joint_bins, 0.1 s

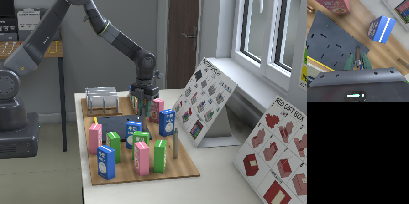R joints -6 48 81 0 51 -37, 598 -9 911, 0 0 -100, 68 -73 0, 25. Torso joints 493. Base. Camera 285 -1617 1575, 20 92 -35, 98 -20 2

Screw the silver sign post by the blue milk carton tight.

128 128 128 128 128 82 58 128 128 128 128
